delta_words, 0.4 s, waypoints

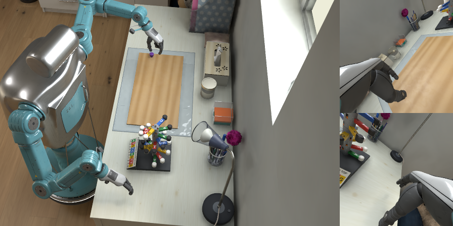R -171 1512 652, 0 100 0, 94 0 -34, 96, tips 15 -12 123, 21 106 124, 4 106 125. L -30 1467 1433, -3 100 -8, -92 0 40, 23, tips 15 -21 124, 15 -73 126, 6 -43 74. Base. Camera 1630, 3 82 57, 100 -3 0

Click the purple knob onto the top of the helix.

R right 0 L left 14 down 54 away 101 tipaway 4 cw 4 tipright 2 open 1t500500500i500500500m500500500 B500500500
